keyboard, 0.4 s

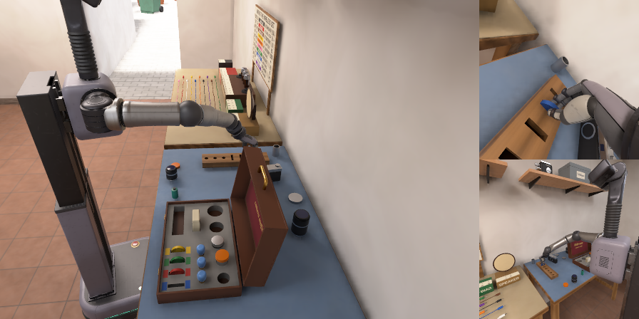R 76 757 1185, 0 100 0, 99 0 13, 3, tips 13 31 105, 20 47 106, 5 47 105, -8 34 50. Base. Camera 803, 2 56 83, 100 -4 0

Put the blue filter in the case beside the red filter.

> a1 r9 w1 x3 ring 0 2 -2
